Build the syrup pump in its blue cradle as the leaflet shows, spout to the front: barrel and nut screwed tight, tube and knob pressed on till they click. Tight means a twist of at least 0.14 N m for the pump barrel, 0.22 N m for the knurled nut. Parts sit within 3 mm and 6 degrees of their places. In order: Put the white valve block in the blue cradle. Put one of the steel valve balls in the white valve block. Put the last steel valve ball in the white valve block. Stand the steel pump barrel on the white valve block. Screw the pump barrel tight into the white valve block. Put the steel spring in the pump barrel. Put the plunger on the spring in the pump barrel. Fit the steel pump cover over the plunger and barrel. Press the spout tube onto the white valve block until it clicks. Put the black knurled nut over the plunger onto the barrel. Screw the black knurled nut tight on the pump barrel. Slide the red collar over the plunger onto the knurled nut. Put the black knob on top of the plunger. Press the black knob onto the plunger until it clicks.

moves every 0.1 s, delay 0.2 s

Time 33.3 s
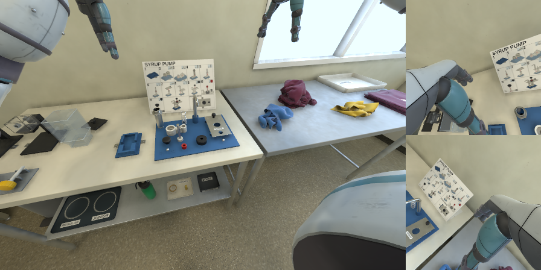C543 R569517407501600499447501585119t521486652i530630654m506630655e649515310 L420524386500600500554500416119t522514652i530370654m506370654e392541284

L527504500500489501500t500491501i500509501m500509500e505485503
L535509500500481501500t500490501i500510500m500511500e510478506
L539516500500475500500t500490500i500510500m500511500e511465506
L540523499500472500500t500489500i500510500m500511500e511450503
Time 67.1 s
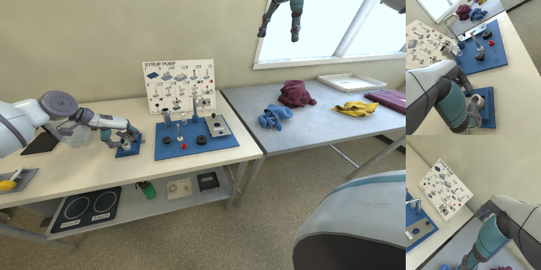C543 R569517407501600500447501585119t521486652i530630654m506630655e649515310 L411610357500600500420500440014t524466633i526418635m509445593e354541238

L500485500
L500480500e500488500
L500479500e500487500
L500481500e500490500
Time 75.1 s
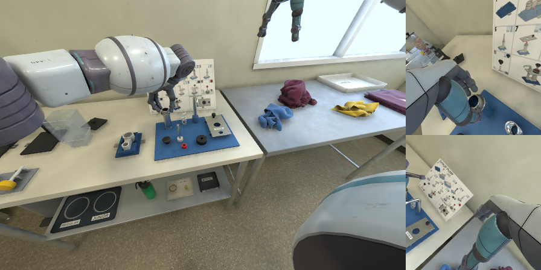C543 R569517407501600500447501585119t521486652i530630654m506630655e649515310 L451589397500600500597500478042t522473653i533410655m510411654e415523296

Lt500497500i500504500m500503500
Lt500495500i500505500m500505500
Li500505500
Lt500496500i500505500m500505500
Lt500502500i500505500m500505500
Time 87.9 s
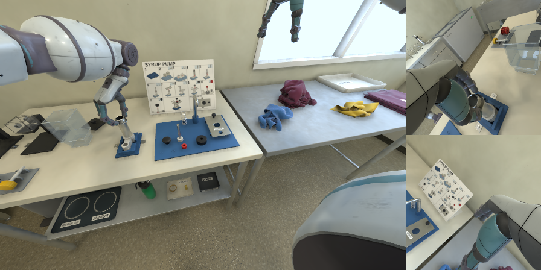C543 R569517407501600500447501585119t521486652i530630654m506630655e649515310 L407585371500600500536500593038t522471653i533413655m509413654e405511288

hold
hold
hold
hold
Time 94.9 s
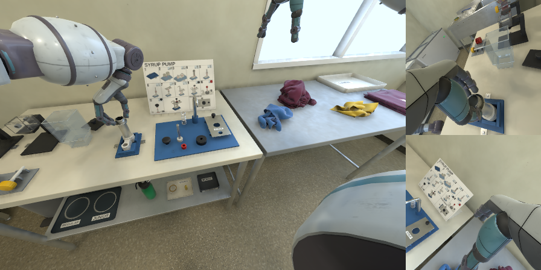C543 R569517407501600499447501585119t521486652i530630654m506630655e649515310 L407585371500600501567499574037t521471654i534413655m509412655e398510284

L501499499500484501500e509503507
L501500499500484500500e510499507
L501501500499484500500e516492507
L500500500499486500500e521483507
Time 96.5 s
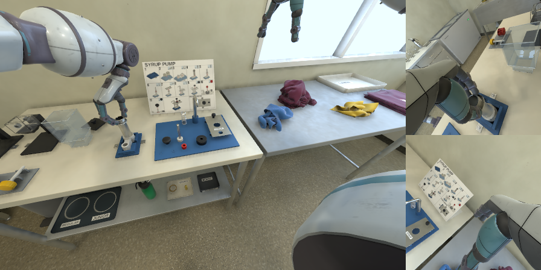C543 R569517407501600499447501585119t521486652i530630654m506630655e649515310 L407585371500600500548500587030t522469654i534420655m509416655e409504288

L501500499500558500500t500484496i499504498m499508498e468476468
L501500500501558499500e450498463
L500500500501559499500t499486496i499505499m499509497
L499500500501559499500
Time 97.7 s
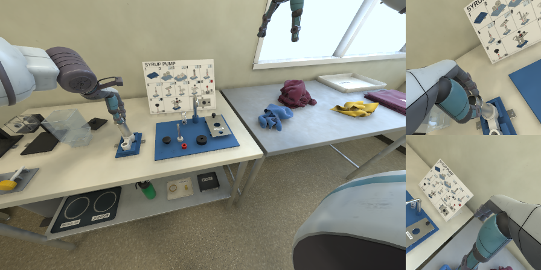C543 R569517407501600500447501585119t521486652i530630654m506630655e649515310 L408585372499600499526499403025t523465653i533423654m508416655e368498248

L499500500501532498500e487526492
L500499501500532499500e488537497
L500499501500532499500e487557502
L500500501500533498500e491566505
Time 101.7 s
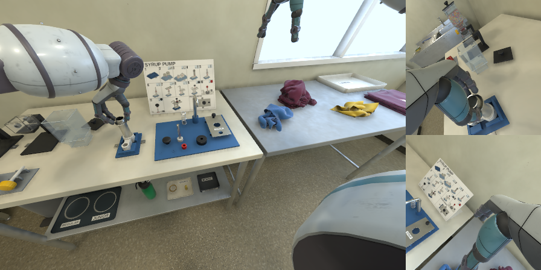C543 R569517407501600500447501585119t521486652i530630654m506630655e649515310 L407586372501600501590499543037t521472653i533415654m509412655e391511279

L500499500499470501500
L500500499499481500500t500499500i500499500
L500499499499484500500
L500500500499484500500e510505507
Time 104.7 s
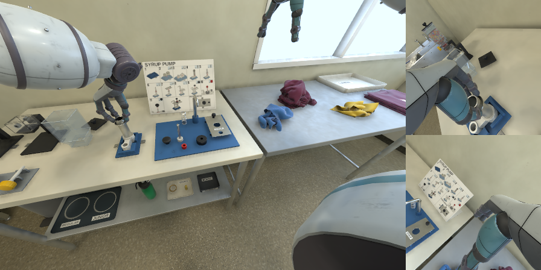C543 R569517407501600500447501585119t521486652i530630654m506630655e649515310 L408585372500600499598500480028t522468653i534424655m509417654e388497270

L501500499501551498500t501473491i498515495m499514495e464508459
L500500499501548498500i497516495
L498500500501532498500
Lm500514495
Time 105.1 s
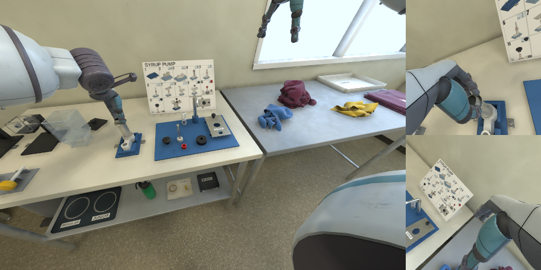C543 R569517407501600500447501585119t521486652i530630654m506630655e649515310 L408585372499600499558500419025t523465653i534423655m509417654e372499255

L500500501500502499500
Lt500476493i498515495m500513495
Lt500482495i498512496m500510496
hold
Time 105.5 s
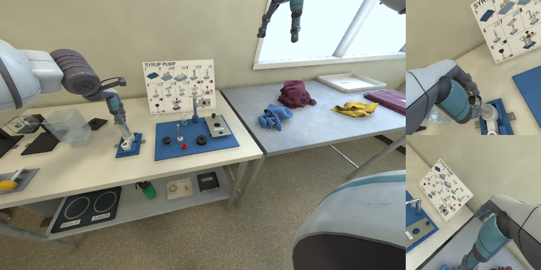C543 R569517407501600500447501585119t521486652i530630654m506630655e649515310 L408585372499600500541500409024t523465653i534423655m509417654e366502248

L498500499500501499500t500482495i498511496
L499500500500512499500e495502493
L500500500500525500500
L500500500500532500500t500480494m500510496
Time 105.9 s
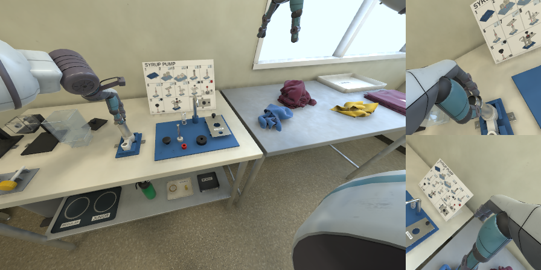C543 R569517407501600500447501585119t521486652i530630654m506630655e649515310 L408585372500600500535500406025t522466653i534424655m509417654e365503247

L500500499500532500500t500477493i498513495m500512496e489515489
L499500500500522499500t501474492i497514495m500513495
Lt501473492i497515495m499514495
hold
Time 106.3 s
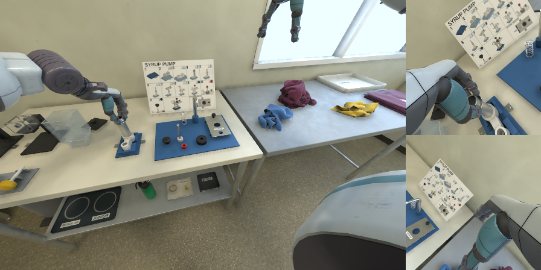C543 R569517407501600500447501585119t521486652i530630654m506630655e649515310 L408585372499600500497500400025t522466653i534424655m509417654e362507243

hold
hold
L500500499500513500500
L501500499500526500500
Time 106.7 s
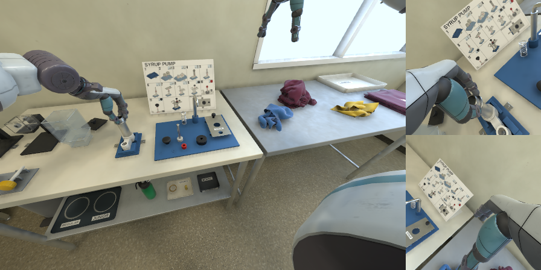C543 R569517407501600500447501585119t521486652i530630654m506630655e649515310 L408585372501600500494500400024t523465653i534423655m508417654e361508243

L500500500500533500500e491542501
L500500500500533500500t498474491i498516494
L500500500500522499500
L500500500500510499500
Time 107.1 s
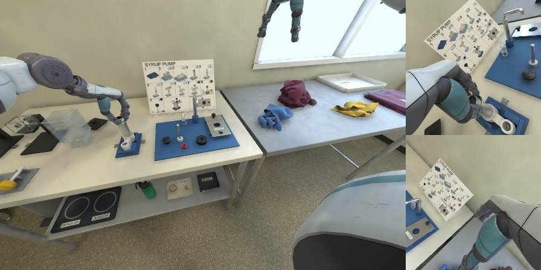C543 R569517407501600500447501585119t521486652i530630654m506630655e649515310 L408585372500600500460500408024t526465653i533423655m508418654e359518243

Lt494474491m500512495
hold
L500499500500502500500
L500499500500513501500
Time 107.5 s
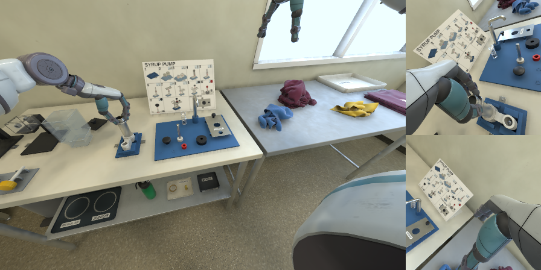C543 R569517407501600500447501585119t521486652i530630654m506630655e649515310 L408586372501600500448500415024t526465653i534423655m508418654e358525244

L500499500499526501500
L500500500499533500500e510521520
L500500500500533499500t495475492i498511496m501514495
L500501501500522499500t497480494i499504499m500516494
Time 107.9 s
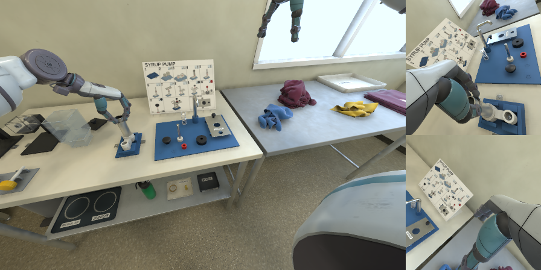C543 R569517407501600500447501585119t521486652i530630654m506630655e649515310 L408585371500600500429500429017t522462652i533431652m508418654e359529246

L501502501499509500500t504489497m500506498
Lt505494499i500503500m499504500
Lt505494498i499505499m500503500
L500502500500500500500t504492497i499507498m500505499
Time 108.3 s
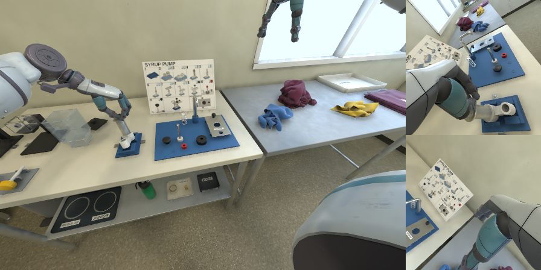C543 R569517407501600500447501585119t521486652i530630654m506630655e649515310 L408585371500600500414500449000t519445648i532435651m509430650e362534252

Lt501512505i501494502m501493503
Lt501509506i501497503
Lt501507505i501498502m500493503
L499504500t500502503i500502501
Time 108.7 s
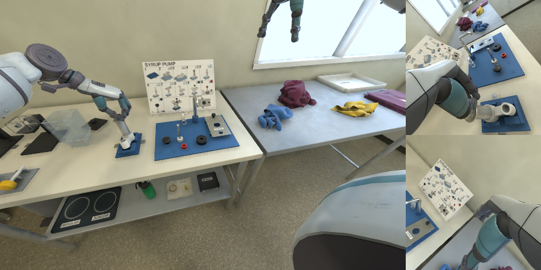C543 R569517407501600500447501585119t521486652i530630654m506630655e649515310 L408585371500600500414500450000t521447649i533433653m509428652e363534253

Lt499499501i500504500
Lt500493497i499505498m500505498
L500505501t501483493i498511496m500511496
L501504500t502476489i497514494m499514495
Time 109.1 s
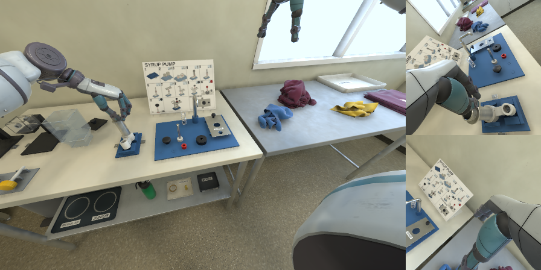C543 R569517407501600500447501585119t521486652i530630654m506630655e649515310 L408584371500600500414500450000t522447652i534434655m509424654e362534253

hold
Lt503480491m499507497
L500500500
hold
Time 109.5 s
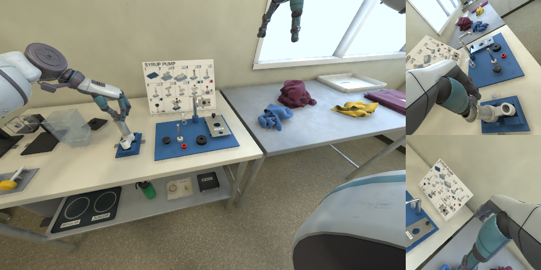C543 R569517407501600500447501585119t521486652i530630654m506630655e649515310 L409584371500600500414500450000t521442650i534435654m508432652e362534253

hold
hold
hold
L501500499
L502500499t503487495i497510496m500503499
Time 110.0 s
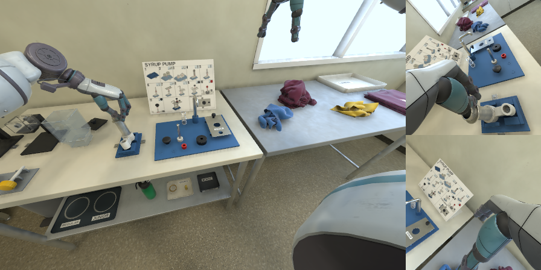C543 R569517407501600500447501585119t521486652i530630654m506630655e649515310 L409584371500600500414500450000t521442650i534435654m508432652e362534253

L504500498t501495498i498506498m500500501
L506500497t500502500i499503499m500497501
L506500496t500505501i500501500m500495502
L506500496
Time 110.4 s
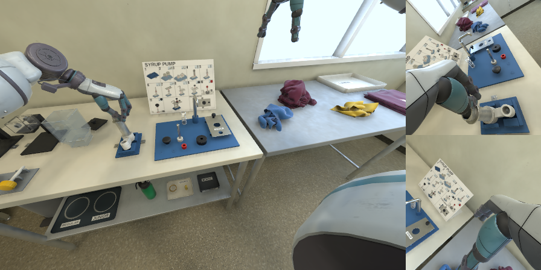C543 R569517407501600500447501585119t521486652i530630654m506630655e649515310 L410584370500600500414500449000t521443651i534435655m508431653e362534252

L506500496
L505500496t501497499i499503499m500502499
L504500497t502486495i498508497m500507497
L504500497t503477490i497512495m500511495
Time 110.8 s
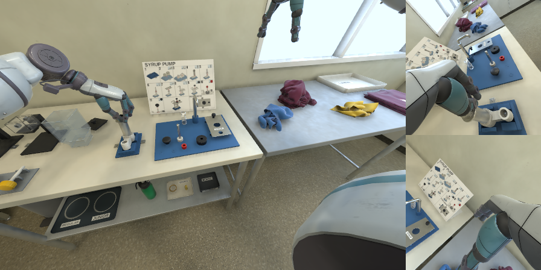C543 R569517407501600500447501585119t521486652i530630654m506630655e649515310 L413584369500600500414500449000t520447651i535435655m508427654e362534251

L505501496t503485494i497509496m500506497
L505501496t502494497i498504498m500501499
L504500498t501502501i499500500m500498501
Lt500506502i500499501m500496502
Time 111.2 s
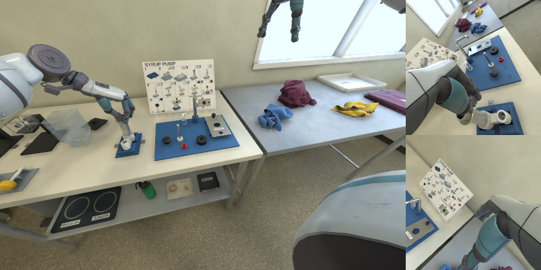C543 R569517407501600499447501585119t521486652i530630654m506630655e649515310 L415585367500600500414500450000t520442650i534437654m509431652e361534250

hold
hold
L500488500e501490501
L499477500500499500500t501508501i501494500m500496500
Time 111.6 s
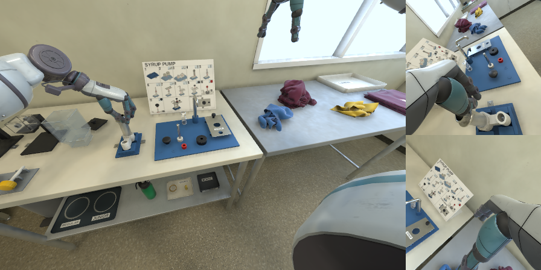C543 R569517407501600500447501585119t521486652i530630654m506630655e649515310 L415584367500600500414500449000t520447652i534435655m509427654e361534250

L498473503499490501500t501519501i501483501m500488500
L496481505498480502500t501525501i501478501m500484500
L494487507498472503500t500520501i500480500e497472490
L492494508498469503500i499488499e499469490
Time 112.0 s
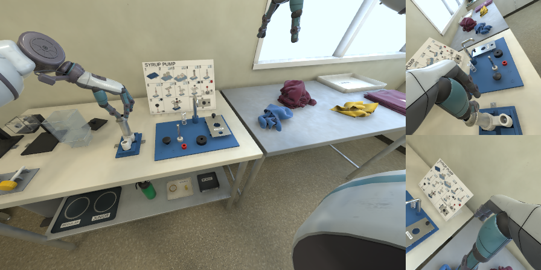C543 R569517407501600499447501585119t521486652i530630654m506630655e649515310 L415577368499600499419499441016t520459653i535425656m509419654e361529250

L492498509497467503500t501504500
L491498511497467502500i499499499
L491502511497467502500
L491503510497467502500e511472506
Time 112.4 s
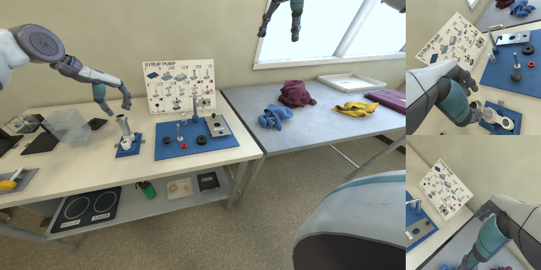C543 R569517407501600500447501585119t521486652i530630654m506630655e649514310 L411573371497600493453493412044t521474653i534410655m509410654e361517247

L492505509496467502500
L493507508497468501500
L495511506498474501500
L496512504498482501500e509492509
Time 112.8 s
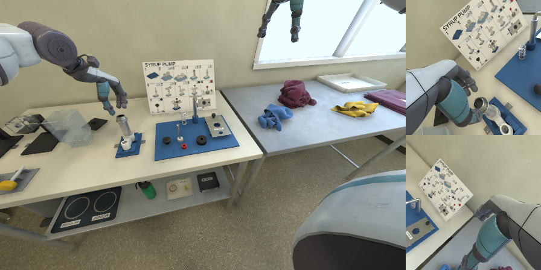C543 R569517407501600500447501585119t521486652i530630654m506630655e649515310 L408575375500599487499487401043t521474653i534410654m509410654e365507249

L498512502499491501500e506495506
L499512500
L500512498
L500511498500500500500
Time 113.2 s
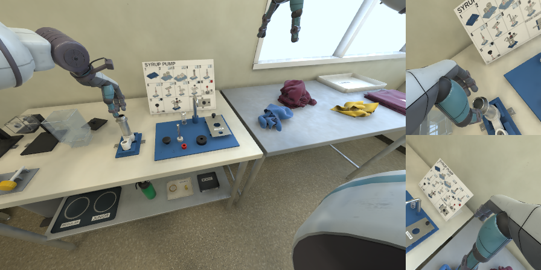C543 R569517407501600499447501585119t521486652i530630654m506630655e649515310 L407580376503599485521485403043t521474653i534410654m509410654e369503253

L500509498
L500507499
hold
hold
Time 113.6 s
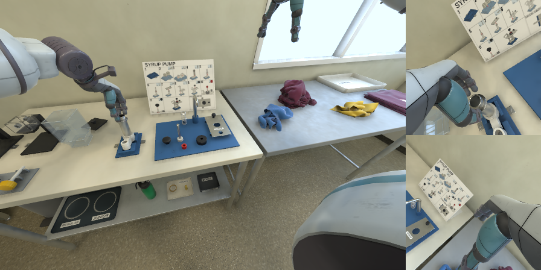C543 R569517407501600500447501585119t521486652i530630654m506630655e649515310 L407584375503599485521485403043t521474653i534410654m509410654e368505253

hold
Lt500497500i500503500m500503500
Lt500495500i500504500m500504500
Li500504500m500504500
Lt500496500i500504500m500504500
Lt500497500i500504500m501504500
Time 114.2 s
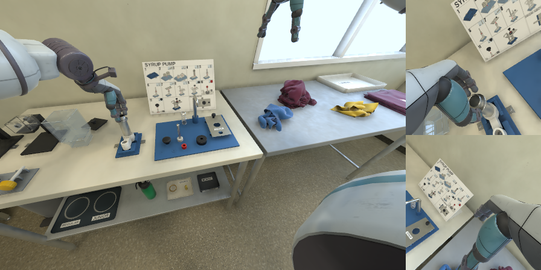C543 R569517407501600500447501585119t521486652i530630654m506630655e649515310 L407584375503599485521485403039t522472653i534413654m509412654e368506253

Lt500502500i500504500m501504500
L500501500i500504500m500504500
Li500501500m500504500
Li500499500m500505500
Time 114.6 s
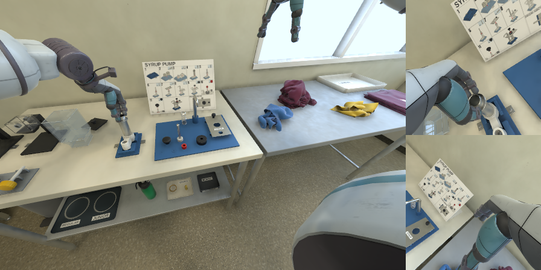C543 R569517407501600500447501585119t521486652i530630654m506630655e649515310 L407584375503599485521485403032t522469653i534417654m509417654e368506253

Lt500495500i499502500m500501500
Lt501486498i499507499m499504498
Lt502478495i498511497m499508496
Lt501484496i499509497m500506497
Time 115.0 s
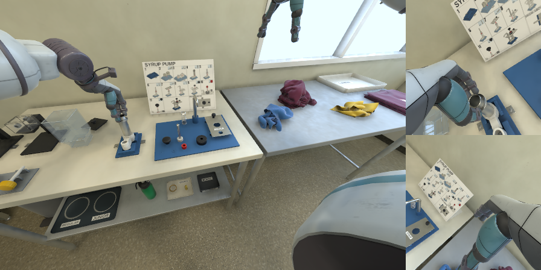C543 R569517407501600499447501585119t521486652i530630654m506630655e649515310 L407584375503599485521485403031t521471653i534418655m509421655e368506253

Lt501484496i499511497m500508497
Lm500507498
hold
Li498510498
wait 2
L500499499501500500500
L499498499502500500500
